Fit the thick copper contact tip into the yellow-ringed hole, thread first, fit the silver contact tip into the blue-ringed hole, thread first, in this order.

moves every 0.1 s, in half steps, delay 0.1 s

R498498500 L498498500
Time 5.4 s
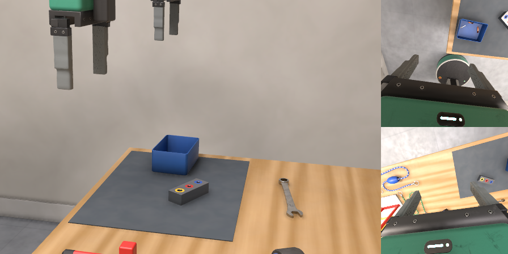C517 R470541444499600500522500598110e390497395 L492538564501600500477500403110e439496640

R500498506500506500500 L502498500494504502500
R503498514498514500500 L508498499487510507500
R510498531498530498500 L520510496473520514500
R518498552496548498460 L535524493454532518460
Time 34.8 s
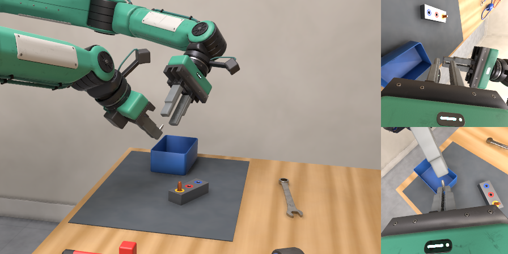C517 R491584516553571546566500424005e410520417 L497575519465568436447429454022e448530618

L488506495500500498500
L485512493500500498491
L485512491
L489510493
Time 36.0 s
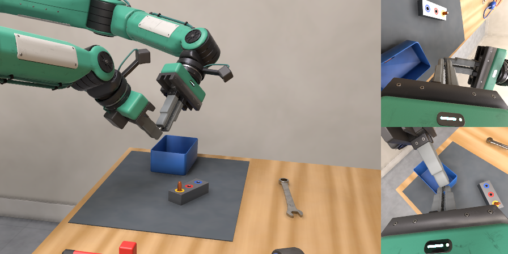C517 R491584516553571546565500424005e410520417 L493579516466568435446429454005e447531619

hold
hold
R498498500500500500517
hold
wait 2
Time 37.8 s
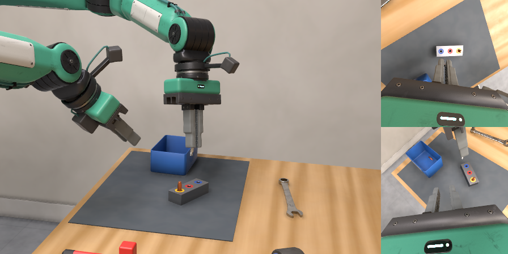C517 R480580493553571546565500424022e395514398 L512586496511597476424493435005e453515584

R496498498 L513540489509500487500
L504528498
L498514502
L496504502500498498500
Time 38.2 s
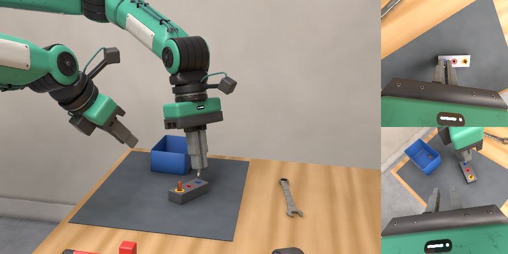C517 R480580492553571546565500424022e394514397 L514592494516597480424500435005e452518579

hold
L498498502500500500500
hold
hold
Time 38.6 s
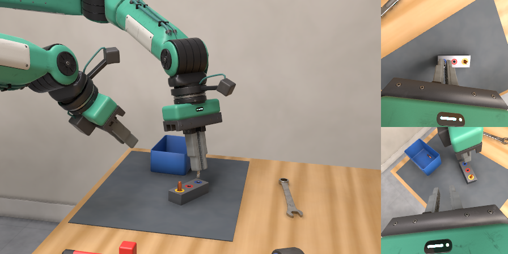C517 R480580492553571546565500424022e394514397 L514593494517597480424500435005e452518579

hold
hold
hold
R498498504 L500496504
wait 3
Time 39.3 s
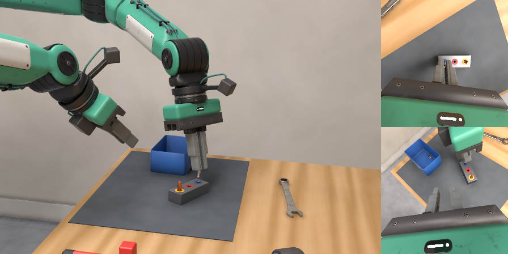C517 R480580493553571546565500424022e394514397 L514592494517597480424500434005e452518579

hold
L496500504
L496502504
L498506502
L498508502
L498508502
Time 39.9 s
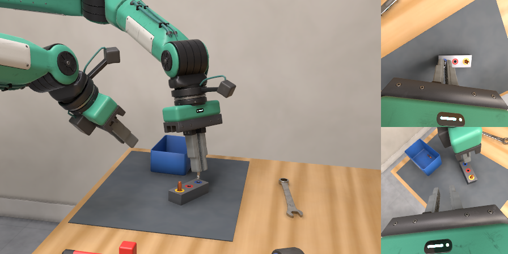C517 R480580493553571546565500424022e394514397 L514594494517597480424500435005e452519579

L498508502
L498510502
L498510502
L498510502
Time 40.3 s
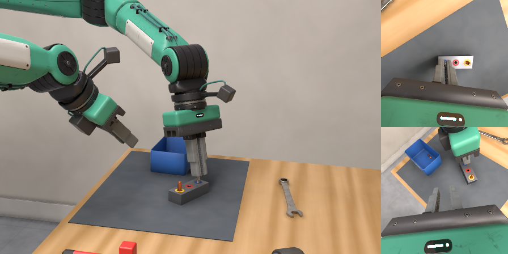C517 R480580492553571546565500424022e394514397 L514596494517597480424500435005e452520579

L498508502
L498508502
L498506502
hold
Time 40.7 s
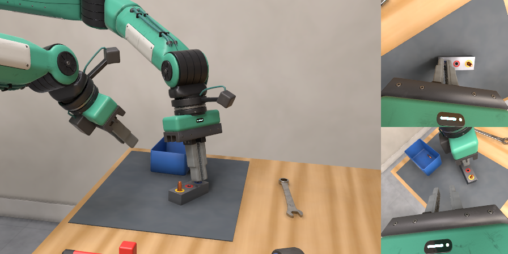C517 R480580493553571546565500424022e394514397 L514598494517597480424500434005e452521578

hold
L496500502500500500510
L498498502
L498492502
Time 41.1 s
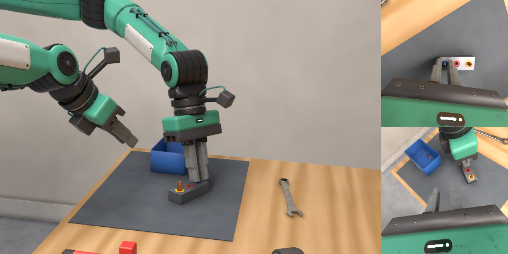C517 R480580492553571546565500424022e394514397 L514598494517597480424500434015e452521579

L498484502
L496468502e502484494
L498452504e502472500
L497438510e503466508
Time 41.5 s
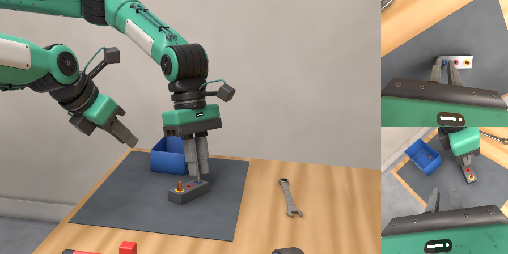C517 R480580493553571546565500424022e394514397 L514592494517597480424500434015e452517580

L493432517
L490438525
L490448529
L490462525
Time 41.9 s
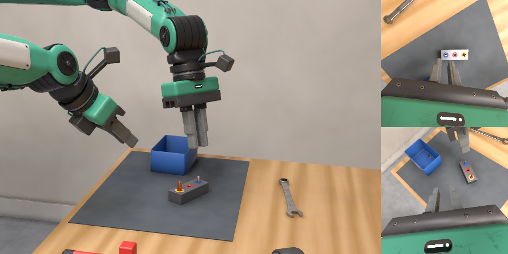C517 R480580493553571546565500424022e394514397 L512580499517596480424500434015e453509587

L493476517
L495488510
hold
hold
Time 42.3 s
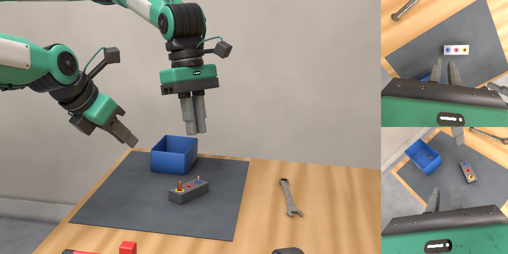C517 R480580493553571546565500424022e394514397 L512577501517597480425500434015e453508590

hold
hold
hold
hold
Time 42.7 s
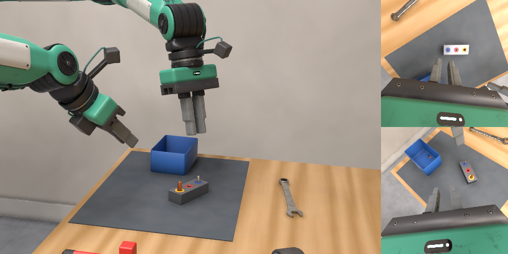C517 R480580493553571546565500424022e394514397 L512577501517597480425500434015e453508590

hold
hold
hold
hold
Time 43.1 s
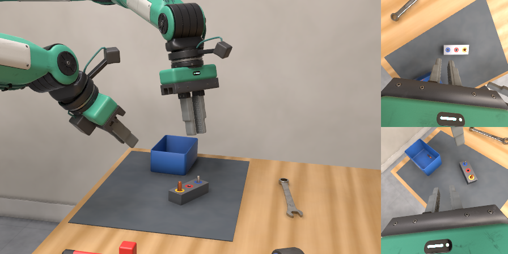C517 R480580493553571546565500424022e394514397 L512577501517597480425500434015e453508590

done
